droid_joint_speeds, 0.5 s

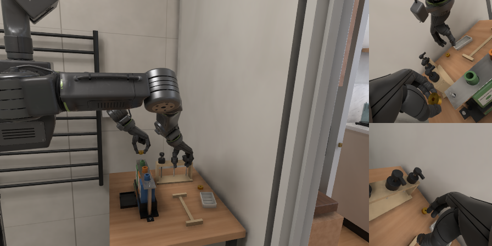R joints 96 13 -123 87 59 -50 89, 573 -6 126, -7 1 -100, 99 9 -7, 41, tips 13 13 104, 20 67 105, 5 66 105, -8 34 56, -18 33 50. L joints 88 54 -113 130 33 -63 85, 448 148 149, 1 0 -100, -98 18 -1, 17, tips 13 -24 105, 20 -54 105, 6 -53 105, -9 -36 47, -19 -35 43. Torso joints 784. Base. Camera 156 -821 517, 45 86 -23, 89 -45 4

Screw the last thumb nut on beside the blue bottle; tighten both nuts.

[-0.56, -0.26, 0.27, -1.10, 0.19, 0.40, -0.96, 0.48, 0.000, 0.000, 0.000, 0.000, 0.000, 0.000, 0.000, 0.000, 0.000, 0.000, 0.000, 0.000, 0.000, 0.000, 0.000, -0.07, -0.11, 0.00, -0.02, -0.07, -0.05, 0.08, 0.98, 0.000, 0.000, 0.000, 0.000, 0.000, 0.000, 0.000, 0.000, 0.000, 0.000, 0.000, 0.000, 0.000, 0.000, 0.000, 0.002, 0.000, 0.000, 0.000]
